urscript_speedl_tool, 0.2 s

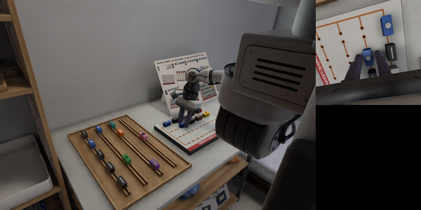R 126 478 769, -16 98 -12, -61 0 79, 32. Base. Camera 522, 1 45 89, 100 -2 0

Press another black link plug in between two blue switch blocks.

speedl(in_tool([0.050, -0.006, -0.108, 0.01, 0.00, -0.04]), a=5)
rq_move(181)
set_base([0.000, 0.000, 0.00])
